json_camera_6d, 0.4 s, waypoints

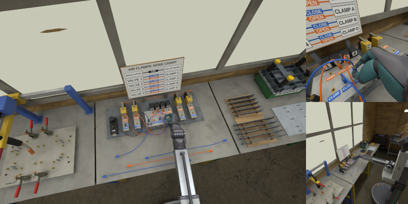R 99 113 1147, -56 -1 83, 60 -69 40, 0, tips 15 38 121, 16 62 122, 7 32 70, -8 29 64, -17 31 56. Base. Camera 1165, -2 -47 -88
{"arm": {"position": [0.099, 0.113, 1.147], "rotation": [-0.563, -0.726, -0.395, 0.603, -0.688, 0.404], "gripper": 0.000, "thumb": [0.015, 0.038, 0.121], "index": [0.016, 0.062, 0.122], "middle": [0.007, 0.032, 0.070], "ring": [-0.008, 0.029, 0.064], "little": [-0.017, 0.031, 0.056]}, "base": [0.000, 0.000, 0.000]}

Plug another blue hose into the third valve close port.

{"arm": {"position": [0.101, 0.120, 1.162], "rotation": [-0.546, -0.734, -0.404, 0.603, -0.679, 0.419], "gripper": 0.000, "thumb": [0.017, 0.048, 0.118], "index": [0.017, 0.054, 0.121], "middle": [0.007, 0.032, 0.070], "ring": [-0.008, 0.029, 0.064], "little": [-0.017, 0.031, 0.057]}, "base": [0.000, 0.000, 0.000]}
